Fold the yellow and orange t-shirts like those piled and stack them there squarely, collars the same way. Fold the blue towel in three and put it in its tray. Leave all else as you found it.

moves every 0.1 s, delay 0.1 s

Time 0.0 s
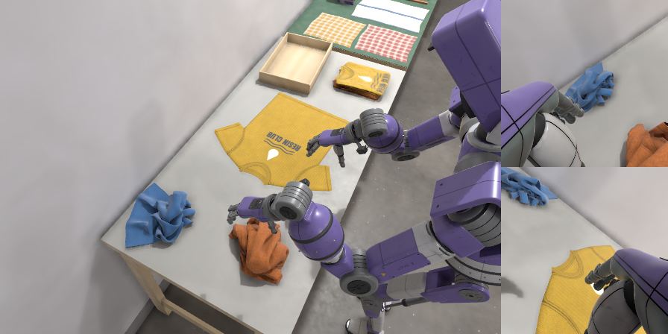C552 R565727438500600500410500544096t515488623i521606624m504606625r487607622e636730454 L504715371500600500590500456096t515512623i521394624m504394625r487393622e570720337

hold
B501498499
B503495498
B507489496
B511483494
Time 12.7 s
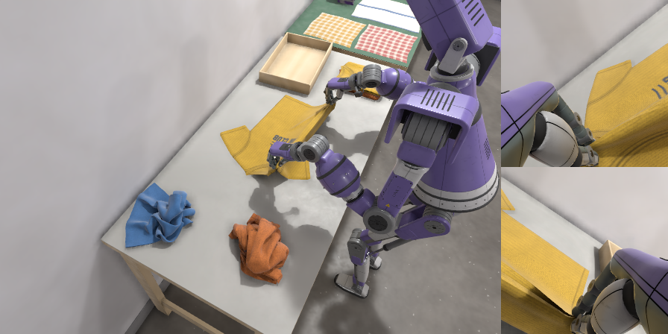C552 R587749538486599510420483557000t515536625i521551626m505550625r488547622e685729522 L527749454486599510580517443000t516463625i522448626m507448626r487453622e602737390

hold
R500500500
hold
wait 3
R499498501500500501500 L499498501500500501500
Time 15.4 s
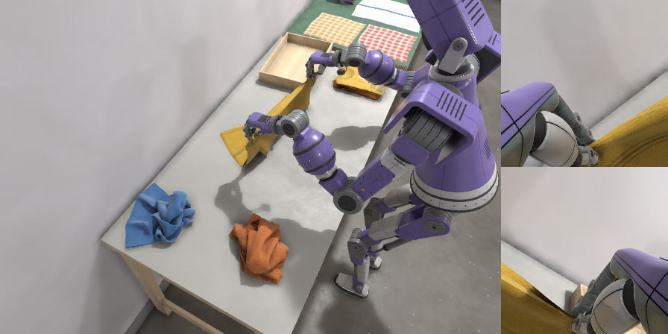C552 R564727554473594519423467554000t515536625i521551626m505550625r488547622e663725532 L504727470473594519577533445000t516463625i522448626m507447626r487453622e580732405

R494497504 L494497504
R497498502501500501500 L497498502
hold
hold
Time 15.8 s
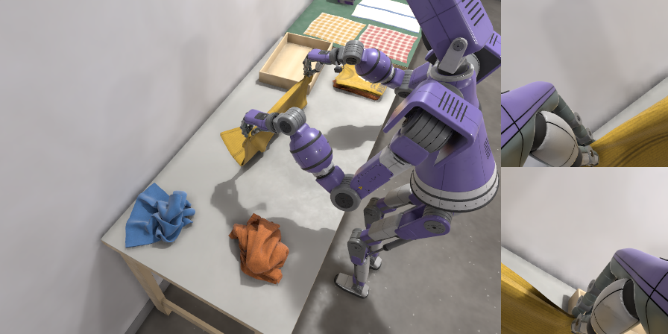C552 R562726555472594520423466554000t515536625i521551626m505550625r488547622e662724532 L502726471472594520577534446000t516463625i522448626m507447626r487453622e579731407

hold
hold
hold
hold
L500501499
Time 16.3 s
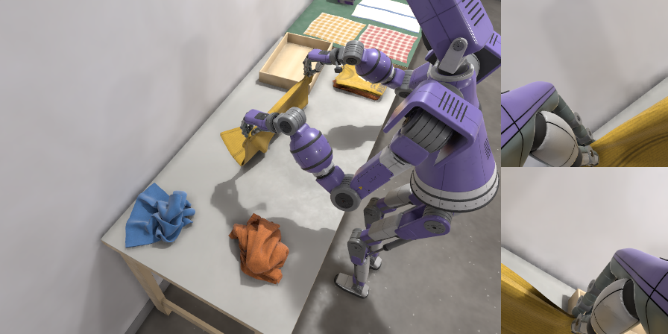C552 R562726555472594520423466554000t515536625i521551626m505550625r488547622e662724532 L502726471472594520577534446000t516463625i522448626m507447626r487453622e579731407

hold
hold
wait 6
R502501499 L502501499
R504503497 L504502497
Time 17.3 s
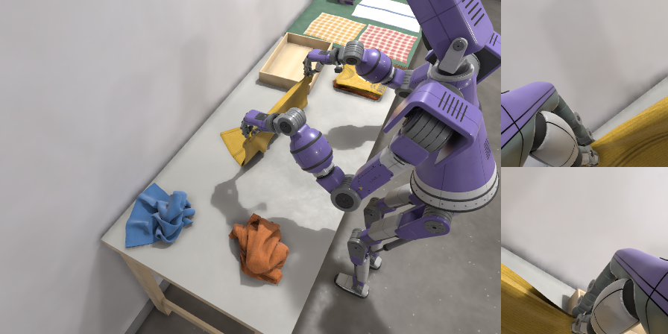C552 R563726555472594520423466554000t515536625i521551626m505550625r488547622e662724532 L503726471472594520577534446000t516463625i522448626m507447626r487453622e580732406

R507504495 L507504495
R510506493 L510505493
R512508492 L511508492
R512509492 L512509491
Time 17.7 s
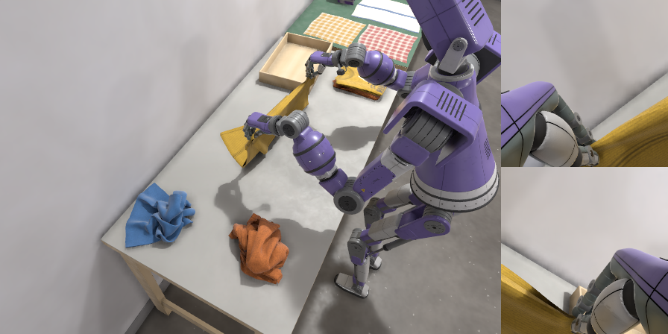C552 R567729552472594520423465554000t515536625i521551626m505550625r488547622e666726530 L507729468472594520577534446000t516463625i522448626m507447626r487453622e584733403

R512509492 L512510491
R512510492 L512510492e517505493
R511511492 L511511492
R511512492 L511511492
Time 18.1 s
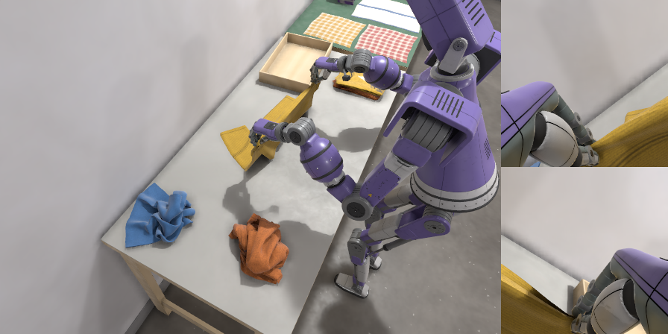C552 R571732549472594520423465554000t515536625i521551626m505550625r488547622e673728527 L511733465472594520577534446000t516463625i522448626m507447626r487453622e591735399

R511512492 L510512492
R511512493 L510512493
R510513493 L510512493
R510512493 L510512493
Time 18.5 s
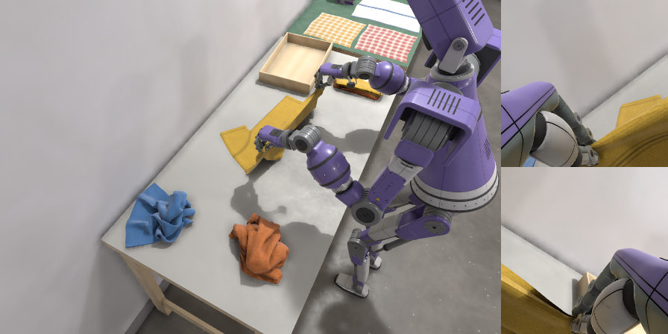C552 R576738546472594520423465554000t515536625i521551626m505550625r488547622e679729524 L516738461472594520577534446000t516463625i522448626m507447626r487453622e597737395

R510512493 L510513493
R510513493 L510513493
R510514493 L511513493
R510512493 L510512493
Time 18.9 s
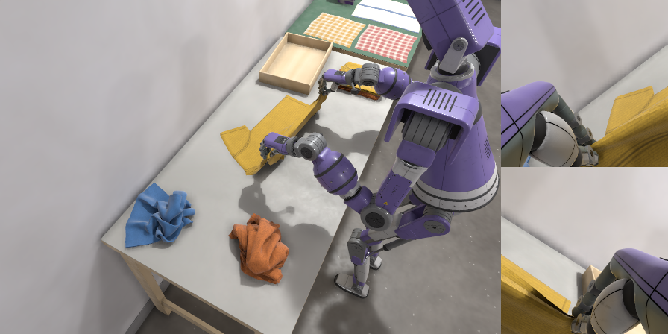C552 R580743543472594520423465554000t515536625i521551626m505550625r488547622e685729520 L520743458472594520577534446000t516463625i522448626m507447626r487453622e604737391

R510513493 L510513493
R510513493e513499495 L510513493
R510513493e513498495 L510513493
R510512493 L510512493
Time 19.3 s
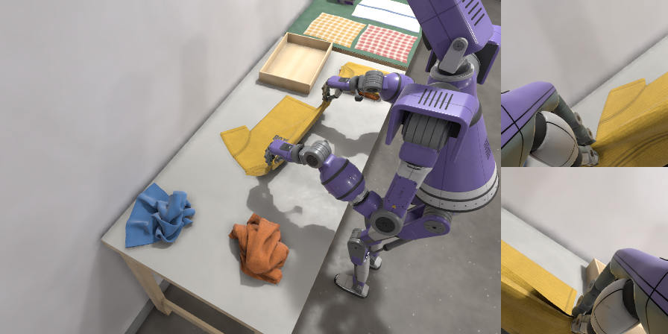C552 R584749540472594520423466554000t515536625i521551626m505550625r488547622e691729517 L524749455472594520577534446000t516463625i522448626m507447626r487453622e611737387

R510512493 L510512493
R510513493 L510513493
R510513493 L510513493
R511513494 L510513492
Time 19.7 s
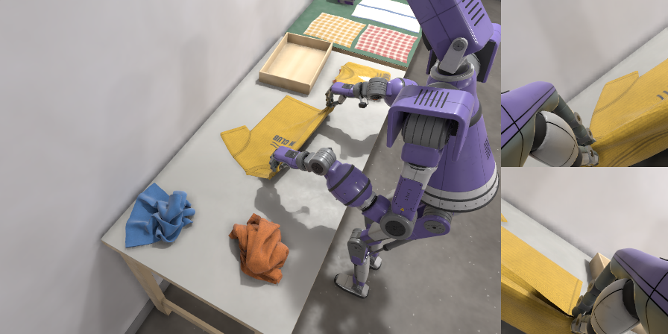C552 R589754537472594520423466554000t515536625i521551626m505550625r488547622e697729512 L529754452472594520577534446000t516463625i522448626m507447626r487453622e617736383

R511512493 L510513492e511495487
R510512493 L510512493e507493483
R510512492 L511512493e509493485
R511511492 L511511492e512495489
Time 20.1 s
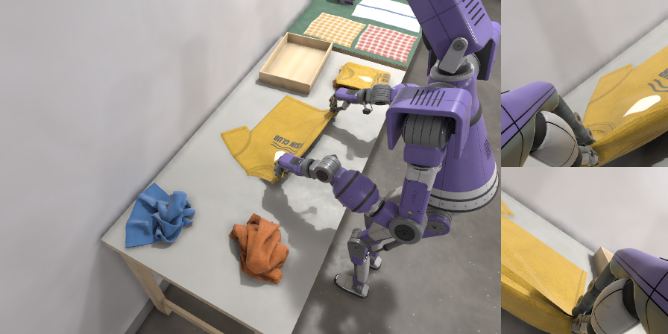C552 R593760534472594520423465554000t515536625i521551626m505550625r488547622e702728508 L533760449472594520577534446000t516463625i522448626m507447626r487453622e622733377

R512511492 L512510492
R512510492 L512510492
R511508493 L511509492
R510508493 L510508493
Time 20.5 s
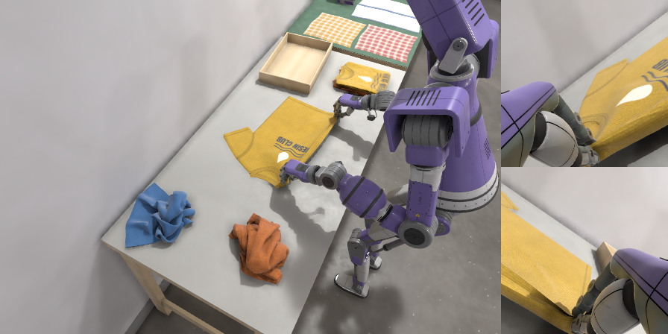C552 R599764530472594520423465554000t515536625i521551626m505550625r488547622e707727503 L539765445472594520577534446000t516463625i522448626m507447626r487453622e627731374

R508506494 L508505494
R506504497 L505503496
L502502498
R501501500
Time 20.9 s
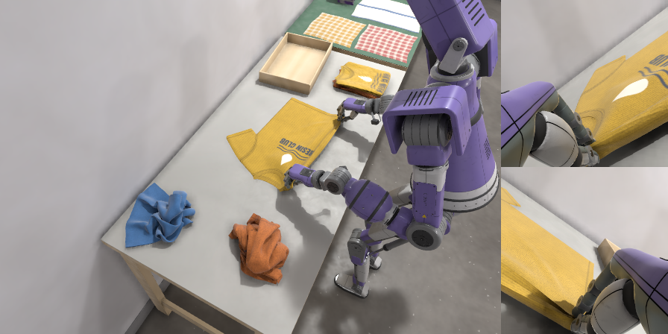C552 R601766528472594520423465554000t515536625i521551626m505550625r488547622e709726501 L541766443472594520577534446000t516463625i522448626m507447626r487453622e630730372

hold
L500500500
Rt506544475 Lt505453472i496529485m498515492
Rt504532484i498484492m499496496r499507501 Lt503466483i498517492m498507495r499493501
Rt501504497i500506499m499513500r499517501 Lt500495496i499495499m498489499r499483501
Rt499483500i500523500m499523501r500526500 Lt499517499i501478499m498478499r500474500
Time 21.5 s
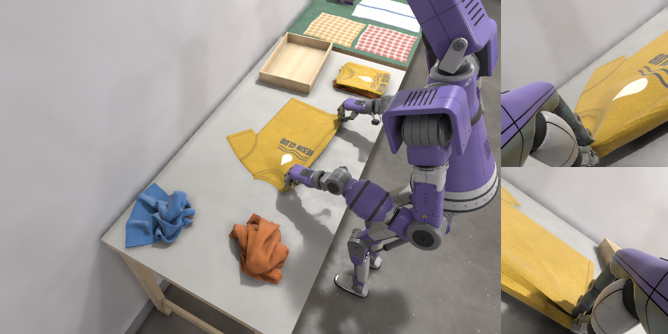C552 R601766528472594520423466554000t516537624i523552626m504552625r487551622e709726501 L541766443472594520577534446001t515462625i519447626m505446626r487450623e630730372

Rt499477501i499522500m500519500r500519500 Lt500523500i503478500m499479500r500481500
Rt499478501i498521499m500516500r501509499 Lt500523501i502479499m499485500r501491499
Rt500491500i499508499m500507500r501506499 Lt500509500i500492499m500495500r501494499
Rt500499500i499502500m500503500 Li500499500
